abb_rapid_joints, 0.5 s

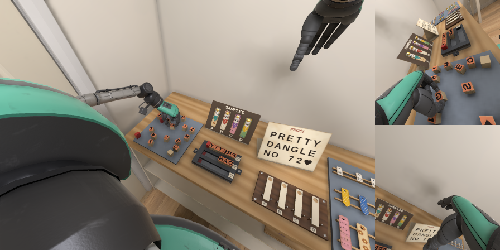R joints 110 11 -85 77 -109 86 -115, 553 52 1225, 0 0 -100, 100 0 0, 96, tips 15 -12 123, 21 106 124, 4 106 125, -13 107 122, -28 104 102. L joints 20 71 -37 79 114 -54 -77, 425 422 841, 0 0 -100, -53 85 0, 10, tips 15 -28 124, 15 -62 125, 6 -44 71, -10 -40 63, -21 -39 56. Torso joints 334. Base. Head 37 46. Camera 83 49 1390, 52 42 -74, 60 -80 -3
T_ROB_R: MoveAbsJ [110.1,11.2,-85.4,76.7,-108.6,86.2,-114.7], vmax, fine, tool0;
T_ROB_R: g_MoveTo 96.0;
T_ROB_R: Set_thumb [15.0,-12.0,123.1];
T_ROB_R: Set_index [21.1,105.6,124.2];
T_ROB_R: Set_middle [4.0,106.3,125.3];
T_ROB_R: Set_ring [-12.5,106.7,121.6];
T_ROB_R: Set_little [-28.1,104.4,102.2];
T_ROB_L: MoveAbsJ [20.0,71.4,-36.9,78.9,114.0,-54.3,-76.6], vmax, fine, tool0;
T_ROB_L: g_MoveTo 9.8;
T_ROB_L: Set_thumb [15.1,-27.7,123.9];
T_ROB_L: Set_index [15.5,-61.5,124.7];
T_ROB_L: Set_middle [6.5,-43.6,70.7];
T_ROB_L: Set_ring [-9.5,-39.9,62.5];
T_ROB_L: Set_little [-20.7,-39.5,56.5];
Set_torso [334.2];
Set_base [0.0,0.0,0.0];
Set_head [37.2,45.9];

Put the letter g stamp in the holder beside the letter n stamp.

T_ROB_R: MoveAbsJ [110.1,11.2,-85.5,76.7,-108.6,86.2,-114.7], vmax, fine, tool0;
T_ROB_L: MoveAbsJ [20.9,76.2,-35.8,86.8,112.3,-52.6,-65.6], vmax, fine, tool0;
T_ROB_L: g_MoveTo 0.0;
T_ROB_L: Set_thumb [16.1,-41.3,120.2];
T_ROB_L: Set_index [17.4,-49.7,120.7];
T_ROB_L: Set_middle [6.6,-43.7,65.3];
T_ROB_L: Set_ring [-9.5,-40.8,57.2];
T_ROB_L: Set_little [-20.9,-40.2,53.4];
Set_base [-0.1,0.0,0.0];
